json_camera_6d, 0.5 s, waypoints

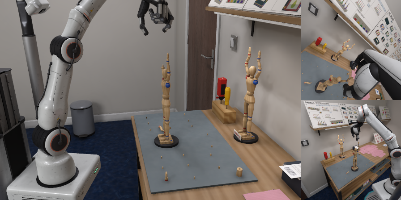R 25 -303 1246, 6 98 21, 99 -4 -12, 39, tips 21 23 173, 22 105 166, 9 62 106, -14 57 94, -30 56 85. Camera 697, -3 -94 -35
{"arm": {"position": [0.025, -0.303, 1.246], "rotation": [0.114, -0.213, 0.970, 0.992, -0.035, -0.125], "gripper": 0.039, "thumb": [0.021, 0.023, 0.173], "index": [0.022, 0.105, 0.166], "middle": [0.009, 0.062, 0.106], "ring": [-0.014, 0.057, 0.094], "little": [-0.030, 0.056, 0.085]}}

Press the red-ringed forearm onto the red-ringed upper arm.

{"arm": {"position": [-0.024, -0.281, 1.361], "rotation": [0.235, -0.213, 0.948, 0.972, 0.055, -0.228], "gripper": 0.017, "thumb": [0.024, 0.039, 0.155], "index": [0.025, 0.090, 0.156], "middle": [0.009, 0.062, 0.105], "ring": [-0.014, 0.057, 0.093], "little": [-0.030, 0.056, 0.084]}}
